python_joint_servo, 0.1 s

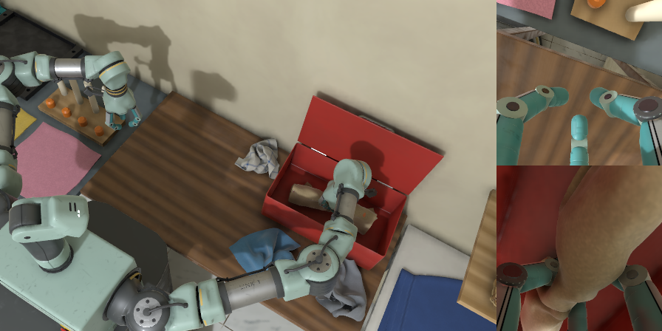R joints 102 50 -107 63 129 -96 -141, 602 -455 61, 11 0 -99, -99 -2 -11, 5, tips 0 -16 145, 9 2 145, -5 0 145. L joints 103 44 -92 103 -119 117 70, 488 225 115, 0 0 -100, 65 76 0, 26, tips 0 21 147, 18 -10 147, -19 -10 147. Torso joints 238. Base. Camera -85 -412 1232, 49 18 -85, 49 -87 10
right.servo_j([1.786, 0.875, -1.871, 1.095, 2.243, -1.681, -2.460])
right.gripper.move(0.005)
right.move_thumb(0.000, -0.016, 0.145)
right.move_index(0.009, 0.002, 0.145)
right.move_middle(-0.005, 0.000, 0.145)
left.servo_j([1.790, 0.766, -1.598, 1.801, -2.075, 2.037, 1.223])
left.gripper.move(0.026)
left.move_thumb(0.000, 0.021, 0.147)
left.move_index(0.018, -0.010, 0.147)
left.move_middle(-0.019, -0.010, 0.147)
torso.move(0.238)
base.move(0.000, 0.000, 0.000)

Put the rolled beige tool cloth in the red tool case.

right.servo_j([1.756, 0.855, -1.859, 1.053, 2.231, -1.661, -2.488])
right.move_thumb(0.000, -0.004, 0.139)
right.move_index(-0.010, -0.006, 0.132)
right.move_middle(0.014, -0.008, 0.132)
left.servo_j([1.790, 0.767, -1.598, 1.802, -2.075, 2.036, 1.223])
left.move_index(0.019, -0.010, 0.147)
left.move_middle(-0.019, -0.011, 0.147)
